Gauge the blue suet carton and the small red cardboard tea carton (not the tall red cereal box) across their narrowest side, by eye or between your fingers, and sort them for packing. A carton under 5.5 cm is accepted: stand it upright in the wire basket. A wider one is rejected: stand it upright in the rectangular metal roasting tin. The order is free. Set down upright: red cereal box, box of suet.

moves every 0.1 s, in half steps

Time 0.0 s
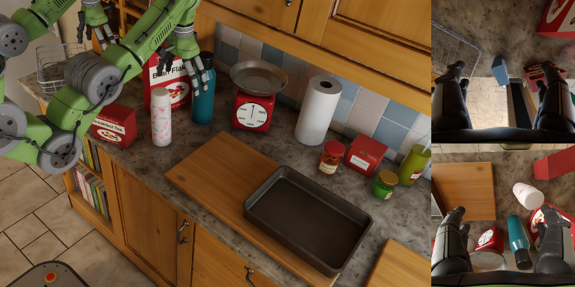C543 R490651479500600500424500565126t518426647i518574647m482574647r482426647e444616422 L414663541500600500576500436126t518574647i518426647m482426647r482574647e368627484

R497498496 L497498496t500499500i500501500m500501500r500499500
L494502494500498500500t500494500i500506500m500506500r500494500
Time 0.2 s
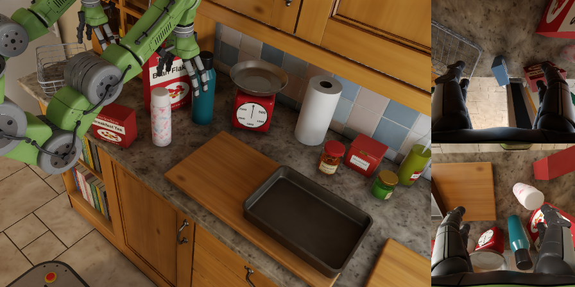C543 R490651479500600500424500565126t518426647i518574647m482574647r482426647e444616422 L414663541500600500576500436126t518573647i518427647m482427647r482573647e368627484

L488508489500496500500t500488500i500512500m500512500r500488500
L479516479500488500500t500489500i500512500m500512500r500488500
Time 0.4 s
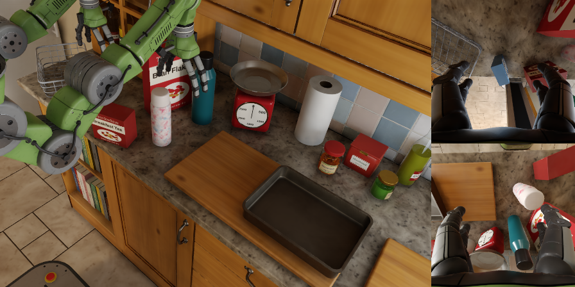C543 R490651479500600500424500565126t518426647i518574647m482574647r482426647e444616422 L412665539500600500578500437114t518565647i518435647m482435647r482565647e367628483

L471526470500476500500t500491500i500511500m500511500r500489500e478524474
L463534464500468500500t500494500i500511500m500511500r500489500e469526465
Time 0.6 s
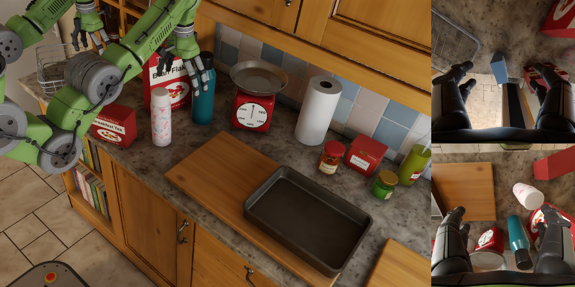C543 R490651479500600500424500565126t518426647i518574647m482574647r482426647e444616422 L409668536500600500584500445102t518560647i518441647m482441647r482559647e364631480

L459540459500464500500t500495500i500511500m500511500r500489500
L462542461500466500500t500495500i500511500m500511500r500489500
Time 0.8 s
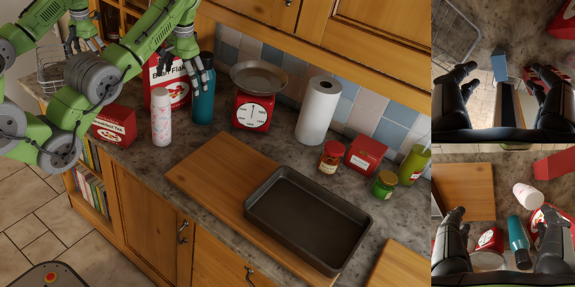C543 R489651479500600500424500565126t518426647i518574647m482574647r482426647e444616422 L405672532500600501590500457092t518556647i518448647m482448647r482552647e360635476

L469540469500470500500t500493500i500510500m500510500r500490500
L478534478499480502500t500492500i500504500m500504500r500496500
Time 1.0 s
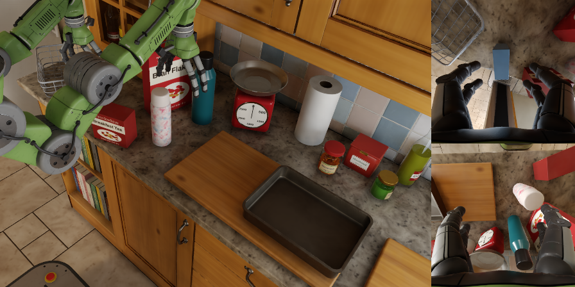C543 R489651479500600500424500565126t518426647i518574647m482574647r482426647e444616422 L402676529501600501594500466082t518552647i518454647m482454647r482546647e357640472

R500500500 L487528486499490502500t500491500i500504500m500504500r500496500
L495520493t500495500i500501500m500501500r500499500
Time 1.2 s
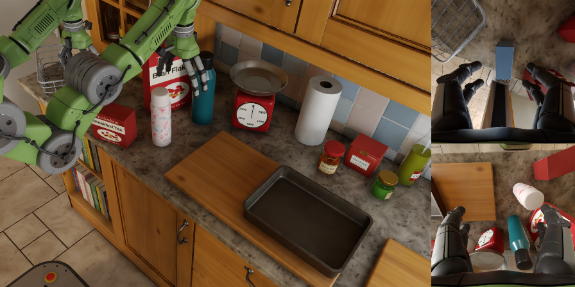C543 R490651479500600500424500565126t518426647i518574647m482574647r482426647e444616422 L401679528500600501595500468075t518547647i518455647m482455647r482545647e356642471

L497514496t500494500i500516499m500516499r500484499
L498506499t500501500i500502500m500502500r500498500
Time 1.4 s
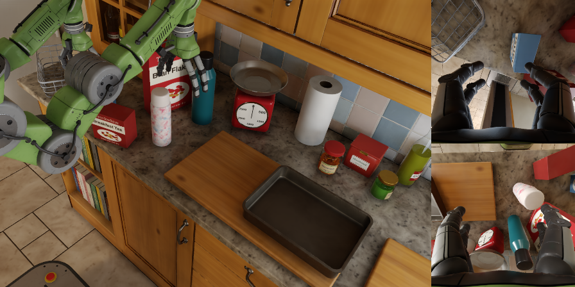C543 R490651479500600500424500565126t518426647i518574647m482574647r482426647e444616423 L401681528500600500595500468066t518544647i518462647m482462647r482538647e356643470

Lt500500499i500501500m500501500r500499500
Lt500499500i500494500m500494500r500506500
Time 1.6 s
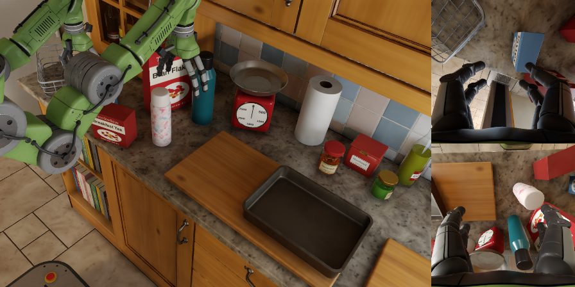C543 R490651479500600500424500565126t518426647i518574647m482574647r482426647e444616422 L401681528500600500595500468069t518545647i518460647m482460647r482540647e356644471

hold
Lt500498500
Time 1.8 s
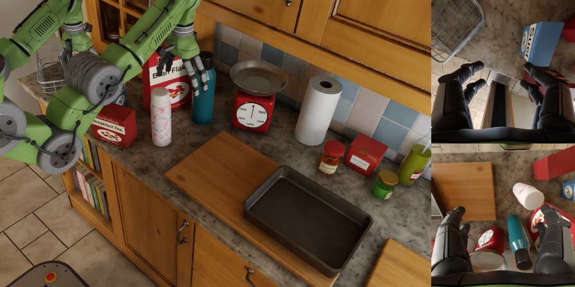C543 R490651479500600500424500565126t518426647i518574647m482574647r482426647e444616422 L401681528500600500595500468069t518543647i518458647m482458647r482542647e356644471

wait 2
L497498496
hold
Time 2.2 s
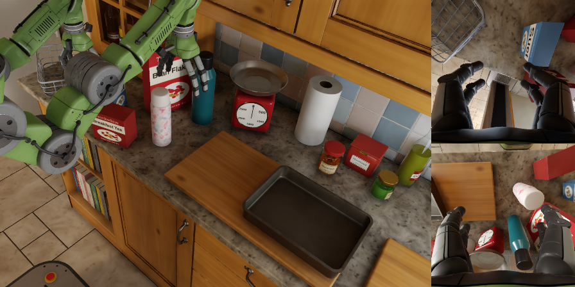C543 R490651479500600500424500565126t518426647i518574647m482574647r482426647e444616422 L401681528500600500595500468069t518543647i518458647m482458647r482542647e356644470

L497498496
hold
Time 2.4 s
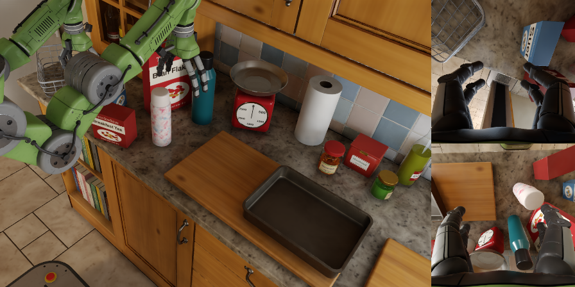C543 R490651479500600500424500565126t518426647i518574647m482574647r482426647e444616422 L401681528500600501595500468069t518543647i518458647m482458647r482542647e356644470

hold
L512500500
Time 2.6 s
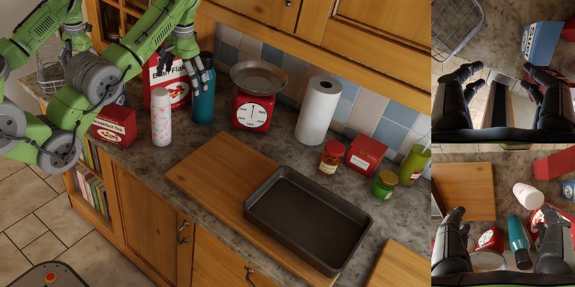C543 R490651479500600500424500565126t518426647i518574647m482574647r482426647e444616422 L401681528500600500595500468069t518543647i518458647m482458647r482542647e356644470

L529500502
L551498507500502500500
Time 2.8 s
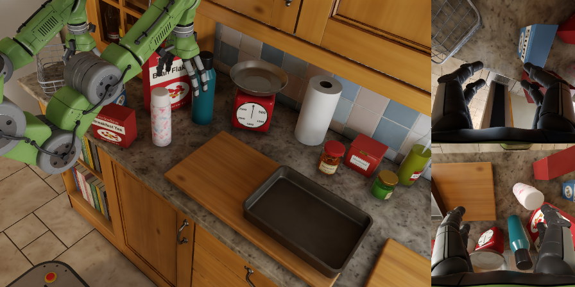C543 R489651479500600500424500565126t518426647i518574647m482574647r482426647e444616422 L405681529500600500595500468069t518543647i518458647m482458647r482542647e358643472

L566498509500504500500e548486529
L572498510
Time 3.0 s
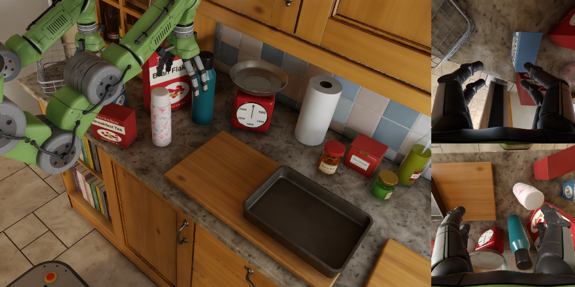C543 R490651479500600500424500565126t518426647i518574647m482574647r482426647e444616422 L413681530499600500594501467069t518543646i518458647m482458647r482542647e363642475

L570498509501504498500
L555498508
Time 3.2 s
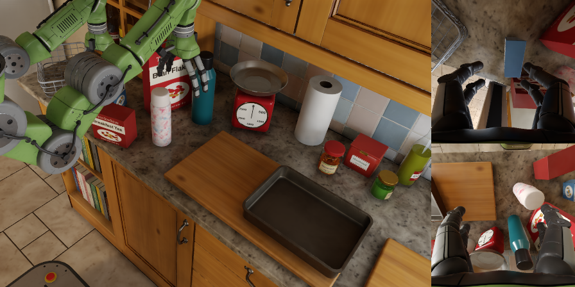C543 R490652479500600500424500565126t518426647i518574647m482574647r482426647e444616422 L420681531499600500594501466069t518543646i518458647m482458647r482542647e368641478

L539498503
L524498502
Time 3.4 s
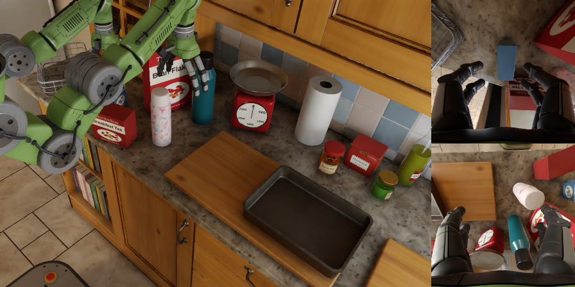C543 R490651479500600500424500565126t518426647i518574647m482574647r482426647e444616422 L424681532499600500594501465069t518543646i518458647m482458647r482542647e371640479

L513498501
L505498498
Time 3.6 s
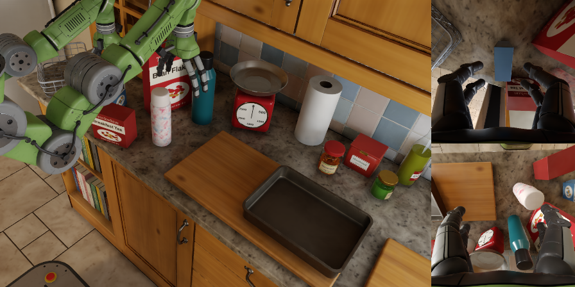C543 R490651479500600500424500565126t518426647i518574647m482574647r482426647e444616422 L425681532499600500594500466069t518543646i518458647m482458647r482542647e372640480

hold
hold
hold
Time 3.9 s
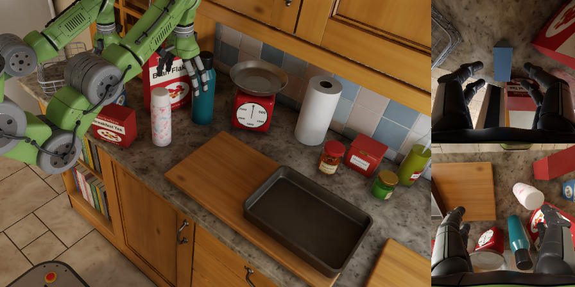C543 R490651479500600500424500565126t518426647i518574647m482574647r482426647e444616422 L425681532500600500594500465069t518543646i518458647m482458647r482542647e372640480

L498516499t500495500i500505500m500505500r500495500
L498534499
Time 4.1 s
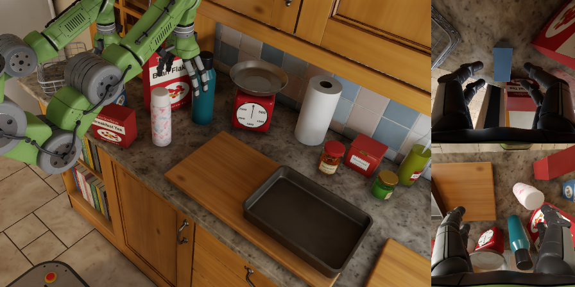C543 R490651479500600500424500565126t518426647i518574647m482574647r482426647e444616422 L425682532500600500594500465067t518542647i518458647m482458647r482542647e372641480

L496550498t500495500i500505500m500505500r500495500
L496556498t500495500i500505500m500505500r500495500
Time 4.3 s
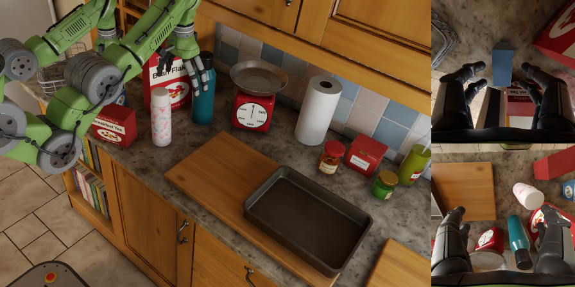C543 R490651479500600500424500565126t518426647i518574647m482574647r482426647e444616422 L425687532500600500594500465060t518538647i518462647m482462647r482538647e372644480

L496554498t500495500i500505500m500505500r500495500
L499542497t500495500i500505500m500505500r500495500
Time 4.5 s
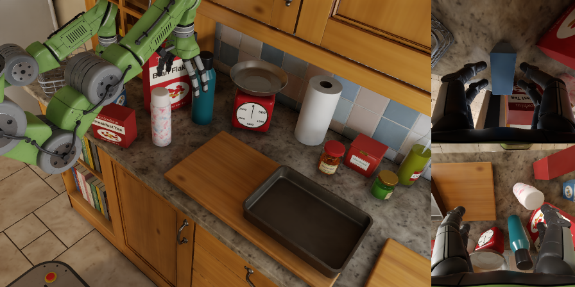C543 R490651479500600500424500565126t518426647i518574647m482574647r482426647e444616422 L425693532500600500594500465054t518535647i518465647m482465647r482535647e372648479

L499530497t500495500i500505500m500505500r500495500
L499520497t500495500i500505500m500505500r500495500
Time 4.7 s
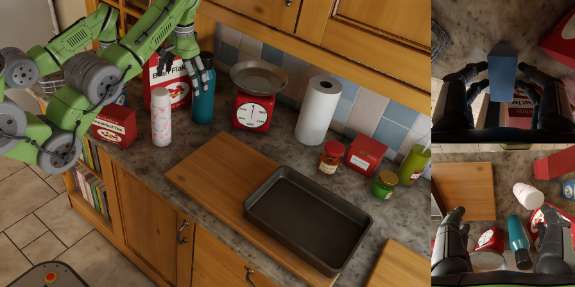C543 R490651479500600500424500565126t518426647i518574647m482574647r482426647e444616422 L425697532500600500594500465049t518532647i518467647m482467647r482533647e371650479

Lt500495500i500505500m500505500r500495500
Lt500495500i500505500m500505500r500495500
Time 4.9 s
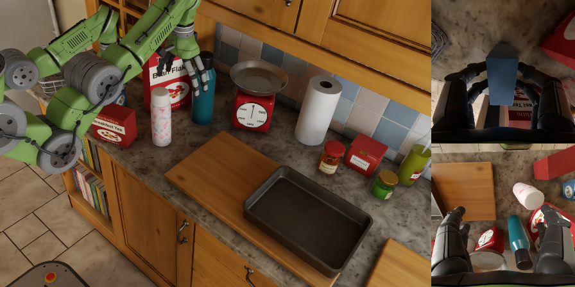C543 R490651479500600500424500565126t518426647i518574647m482574647r482426647e444616422 L425698532500600500594500465043t518529647i518470647m482470647r482530647e371651479

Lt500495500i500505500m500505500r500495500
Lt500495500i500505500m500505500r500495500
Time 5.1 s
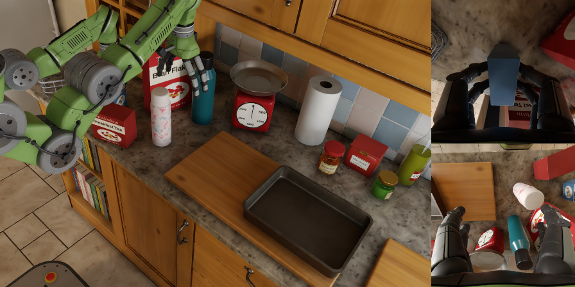C543 R490651479500600500424500565126t518426647i518574647m482574647r482426647e444616422 L425698532500600500594500465038t518527647i518472647m482472647r482527647e371651479

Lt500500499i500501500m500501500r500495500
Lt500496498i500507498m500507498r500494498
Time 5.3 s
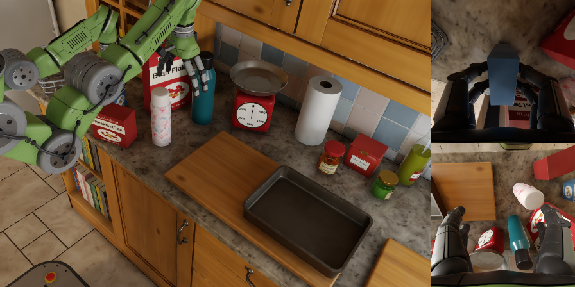C543 R490651479500600500424500565126t518426647i518574647m482574647r482426647e444616422 L425698532500600500594500465037t518526647i518473647m482472647r482526647e371651479

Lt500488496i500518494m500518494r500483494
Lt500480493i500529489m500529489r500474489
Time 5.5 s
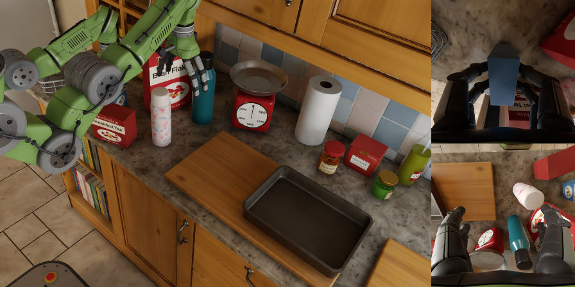C543 R490651479500600500424500565126t518426647i518574647m482574647r482426647e444616422 L425698532500600500594500465034t518525646i518474646m482474646r482525646e371651479

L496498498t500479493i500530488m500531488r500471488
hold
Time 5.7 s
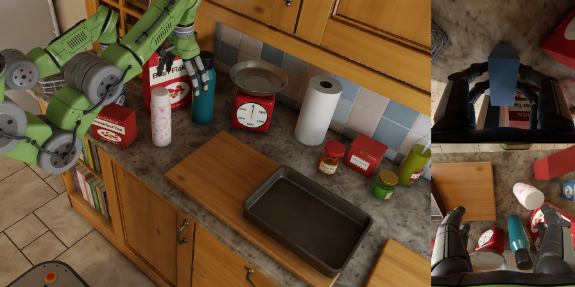C543 R490651479500600500424500565126t518426647i518574647m482574647r482426647e444616422 L425698532500600500594500465033t518524646i518475646m482475646r482524646e371651479

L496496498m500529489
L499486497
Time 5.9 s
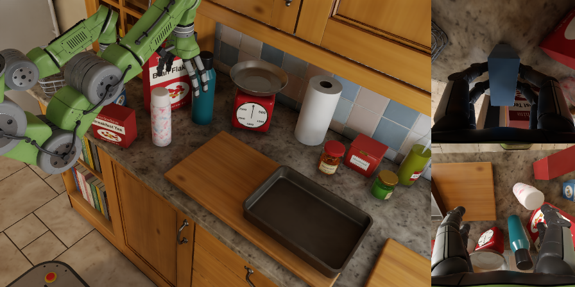C543 R490651479500600500424500565126t518426647i518574647m482574647r482426647e444616422 L425698532500600500594500465033t518524646i518475646m482475646r482524646e371651479

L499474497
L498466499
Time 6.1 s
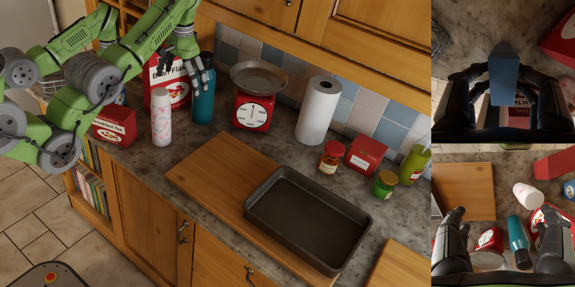C543 R490651479500600500424500565126t518426647i518574647m482574647r482426647e444616422 L425695532500600500594500466033t518524646i518475646m482475646r482524646e371650479

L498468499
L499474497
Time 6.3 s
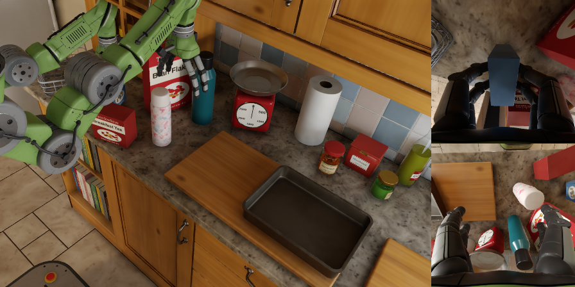C543 R490651479500600500424500565126t518426647i518574647m482574647r482426647e444616422 L425692532500600500594500465033t518524646i518475646m482475646r482524646e372648479

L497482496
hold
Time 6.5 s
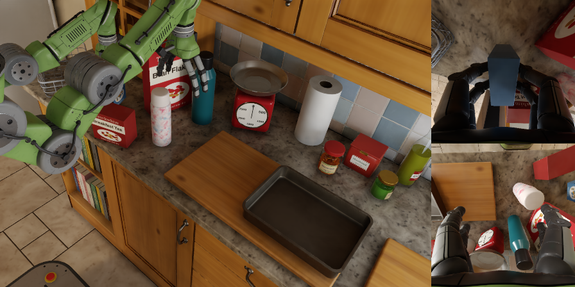C543 R490651479500600500424500565126t518426647i518574647m482574647r482426647e444616422 L425691532500600500594500465033t518524646i518475646m482475646r482524646e372647479

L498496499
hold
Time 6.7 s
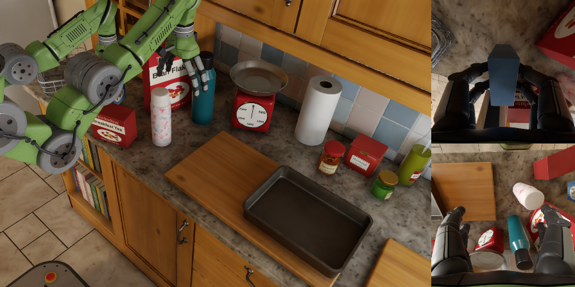C543 R490651479500600500424500565126t518426647i518574647m482574647r482426647e444616422 L425691532500600500594500465033t518524646i518475646m482475646r482524646e372647479

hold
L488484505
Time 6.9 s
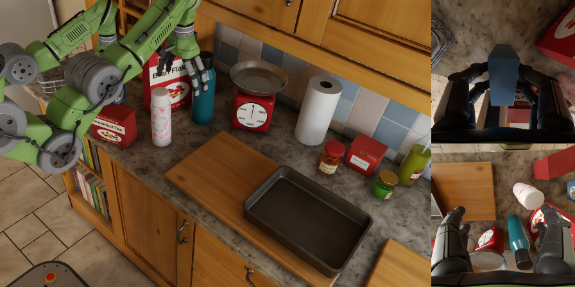C543 R490651479500600500424500565126t518426647i518574647m482574647r482426647e444616422 L425691532500600500594500465033t518524646i518475646m482475646r482524646e372647479

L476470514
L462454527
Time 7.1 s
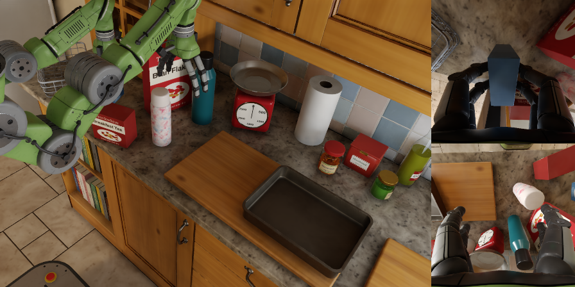C543 R490651479500600500424500565126t518426647i518574647m482574647r482426647e444616422 L423687534500600500594500465033t518524646i518475646m482475646r482524646e371645480

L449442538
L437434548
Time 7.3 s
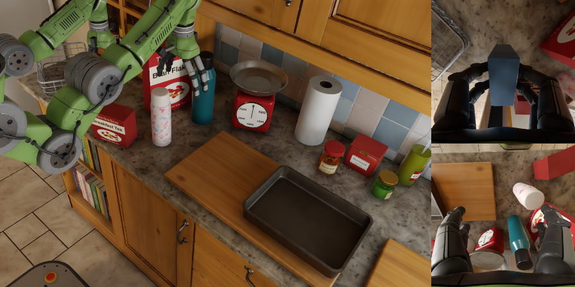C543 R490651479500600500424500565126t518426647i518574647m482574647r482426647e444616422 L417681539500600500594500465033t518524646i518475646m482475646r482524646e369641482

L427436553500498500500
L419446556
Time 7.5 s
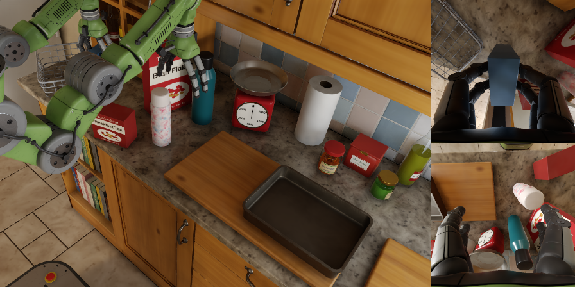C543 R490651479500600500424500565126t518426647i518574647m482574647r482426647e444616422 L409674545501600500594500466033t518524646i518475646m482475646r482524646e366636484

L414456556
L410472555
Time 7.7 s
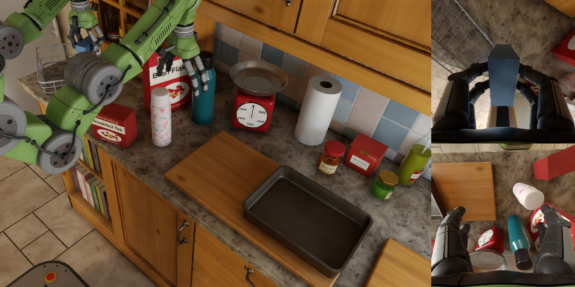C543 R490651479500600500424500565126t518426647i518574647m482574647r482426647e444616422 L400670551500600500594500466033t518524646i518475646m482475646r482524646e362632487

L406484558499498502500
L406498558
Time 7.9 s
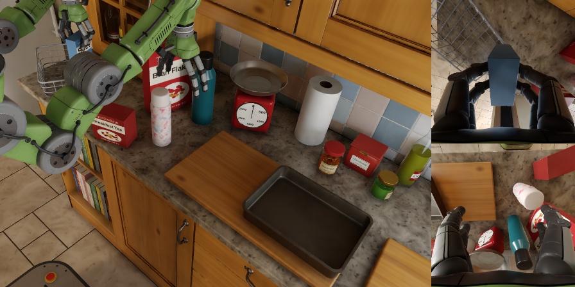C543 R490651479500600500424500565126t518426647i518574647m482574647r482426647e444616422 L390669557500600499594500467033t518524646i518475646m482475646r482524646e358630490

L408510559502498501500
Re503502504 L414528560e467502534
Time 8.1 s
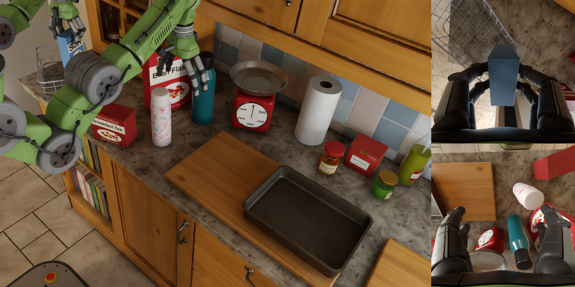C543 R490651479500600500424500565126t518426647i518574647m482574647r482426647e444616422 L381672564500600500595500467033t518524646i518475646m482475646r482524646e354630494

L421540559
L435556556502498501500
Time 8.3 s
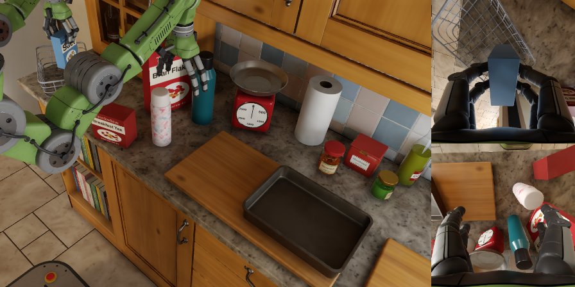C543 R489651479500600500424500565126t518426647i518574647m482574647r482426647e444616422 L372677570500600499595500468033t518524646i518475646m482475646r482524646e351630497

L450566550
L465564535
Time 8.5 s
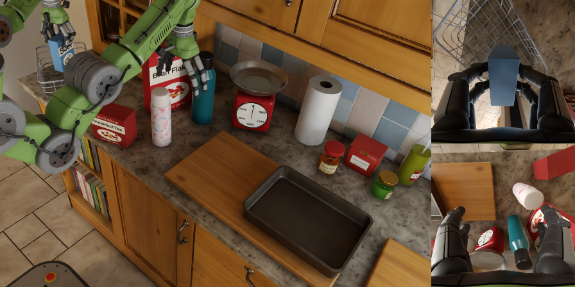C543 R489651479500600500424500565126t518426647i518574647m482574647r482426647e444616422 L368684576500600499595500468033t518524646i518475646m482475646r482524646e348633501

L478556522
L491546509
